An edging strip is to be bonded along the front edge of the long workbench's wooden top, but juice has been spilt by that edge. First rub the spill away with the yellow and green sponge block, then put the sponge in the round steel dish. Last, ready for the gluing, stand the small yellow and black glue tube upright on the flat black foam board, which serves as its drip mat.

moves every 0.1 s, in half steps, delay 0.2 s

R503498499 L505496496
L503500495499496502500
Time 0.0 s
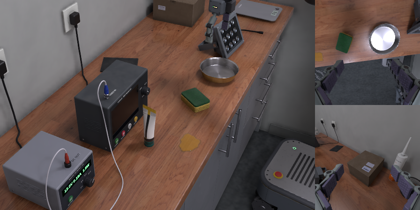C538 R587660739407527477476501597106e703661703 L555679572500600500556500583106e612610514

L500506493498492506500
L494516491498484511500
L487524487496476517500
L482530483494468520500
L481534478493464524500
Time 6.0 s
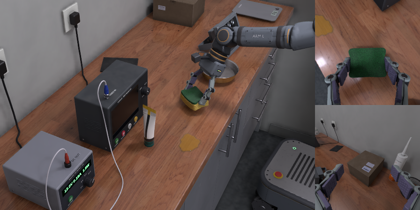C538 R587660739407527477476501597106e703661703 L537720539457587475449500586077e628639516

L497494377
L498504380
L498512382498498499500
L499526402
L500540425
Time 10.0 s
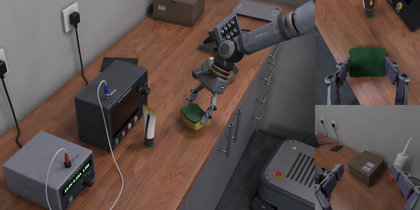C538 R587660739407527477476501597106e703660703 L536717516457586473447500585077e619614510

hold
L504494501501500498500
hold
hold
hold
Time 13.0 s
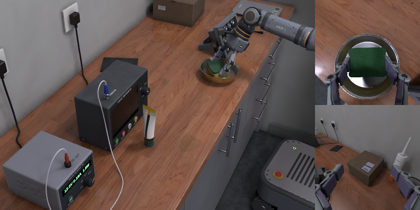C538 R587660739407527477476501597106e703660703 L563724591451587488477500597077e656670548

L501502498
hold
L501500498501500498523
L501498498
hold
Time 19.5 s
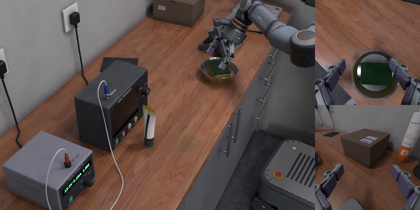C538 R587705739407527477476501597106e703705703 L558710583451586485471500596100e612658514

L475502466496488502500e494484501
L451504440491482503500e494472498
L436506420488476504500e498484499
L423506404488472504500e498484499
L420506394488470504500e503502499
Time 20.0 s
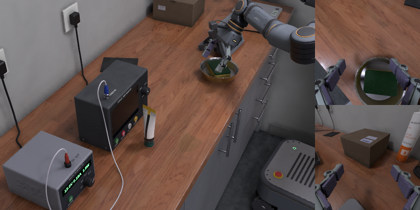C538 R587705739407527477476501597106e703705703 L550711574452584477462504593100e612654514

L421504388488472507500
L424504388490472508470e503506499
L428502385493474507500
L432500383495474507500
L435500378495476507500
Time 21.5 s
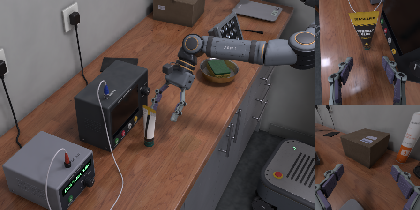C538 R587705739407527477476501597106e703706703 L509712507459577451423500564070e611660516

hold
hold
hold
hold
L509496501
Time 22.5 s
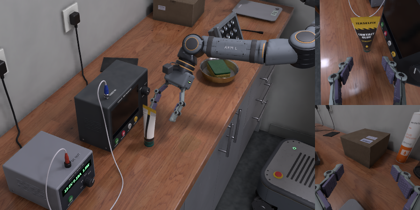C538 R587705739407527477476501597106e703706703 L509712507459576450423500564070e611659515

L487502479
L474508463
L467514453500500500491
L464516454
L466514457
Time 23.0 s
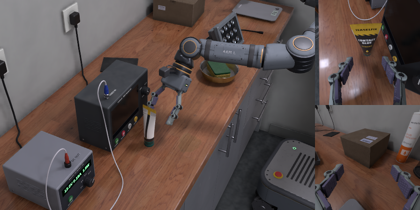C538 R587705739407527477476501597106e703706703 L505714501459577451423500563070e609667520

L474510468
L483506476
L492502487
L497498493
L502498497500500500500
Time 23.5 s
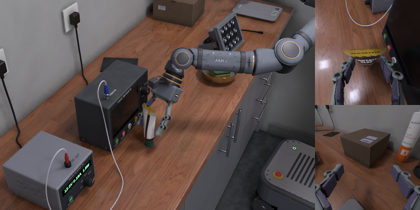C538 R587705739407527477476501597106e704706703 L498717494459577451423500564061e603672529

L503496499500500500475
L504496501
hold
hold
hold
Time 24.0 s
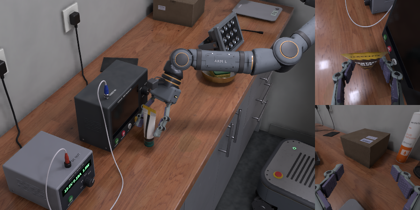C538 R587705739407527477476501597106e703706703 L498717494459577451423500564051e603672530

hold
hold
hold
L506480502498500499500
L511464505498500496500
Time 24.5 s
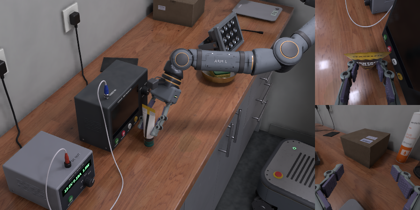C538 R587705739407527477476501597106e703706703 L498717493459577451423500564039e603672530

L525452520496502492500
L543456539495502487500
L562472565492504480500
L571490587490508479500
L566502606492514483500
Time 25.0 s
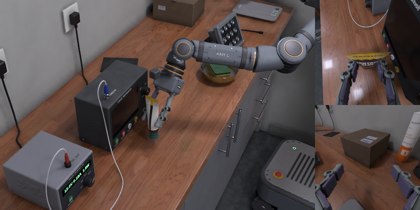C538 R587705739407527477476501597106e704706703 L504709499464578448424508564039e606669524

L550502619494522491500
L525496623500528500500
L502490628505534506500
L479486626511538512500
L463486625513540513500
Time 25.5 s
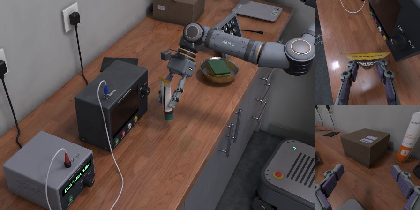C538 R587705739407527477476501597106e703706703 L512709525460578452436514576039e610668520

L449490620512540511500
L440496619512540508500
L436500619508538506500
L438502620505536503500
L438502620503536502500
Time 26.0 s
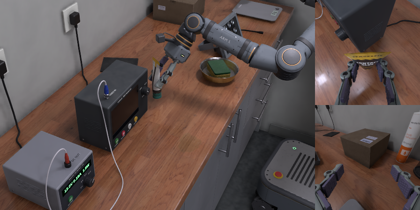C538 R587705739407527477476501597106e703706703 L501709551443578473461504592039e606682534

L438500620503536502500
L434500615503536502500
R503498499 L430500612503534502500
L429500611503534502500
L432498613503534502500
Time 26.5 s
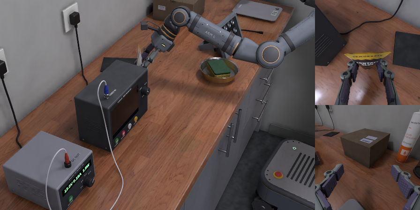C538 R587705739407527477476501597106e704706703 L486710576438578491486501599039e597686559

L440496616502536504500
L451498617502534504500
L467508601501530506500
L485520579499522504500
L496526545499514502500
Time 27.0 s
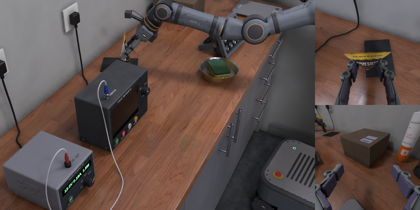C538 R587705739407527477476501597106e704706703 L472711601437578508512500599039e588671580

L503524521
L505514503
hold
hold
hold
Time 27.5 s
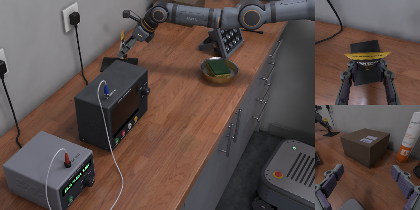C538 R587705739407527477476501597106e704706703 L471716607437577511518500598039e586664584

hold
hold
L509498497
hold
hold
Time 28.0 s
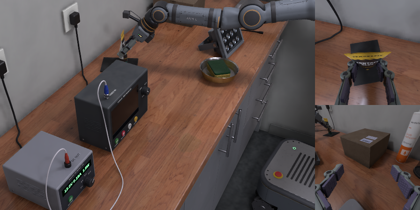C538 R587705739407527477476501597106e704706703 L471716607437577511518500598039e587665584

hold
hold
L507498497499500502531
hold
R503498499
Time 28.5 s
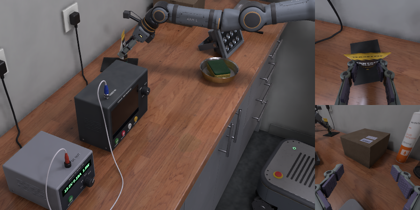C538 R587705739407527477476501597106e704706703 L471716607437577511518500598039e587667584

hold
hold
hold
L511494498500500500536
L525490495
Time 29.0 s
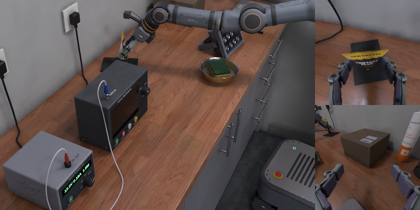C538 R587705739407527477476501597106e704706703 L471716607437577511518501598070e587667583

L546486490
L568478486
L585464483
L595450482
L592440483
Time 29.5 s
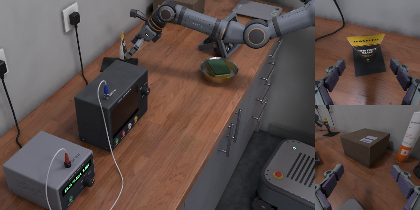C538 R587705739407527477476501597106e704706703 L481712605437577511518501598106e594684575

L579436487
L563440490
L544452492
L528468495501500498500
hold
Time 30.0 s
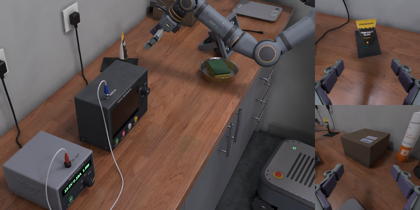C538 R587705739407527477476501597106e704706703 L497700602436576511518501598106e599691563

hold
hold
hold
L504496498
hold
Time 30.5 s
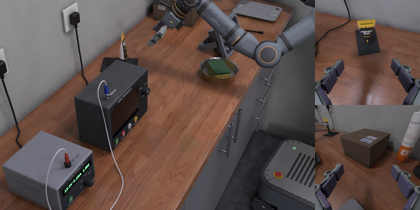C538 R587705739407527477476501597106e703706703 L498698602437577511518500598106e599690562

hold
hold
hold
hold
hold
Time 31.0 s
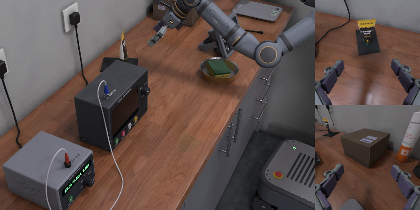C538 R587705739407527477476501597106e704706703 L499698602437577511518500598106e599690561

hold
hold
hold
hold
hold
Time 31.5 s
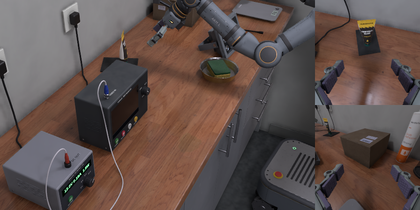C538 R587705739407527477476501597106e704706703 L499698602437577511518500598106e599690561

hold
hold
hold
hold
hold
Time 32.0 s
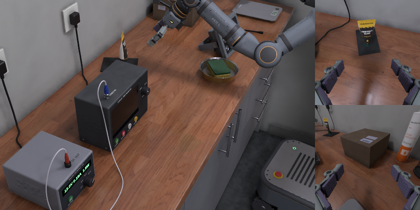C538 R587705739407527477476501597106e704706703 L499698602437577511518500598106e599690561

done
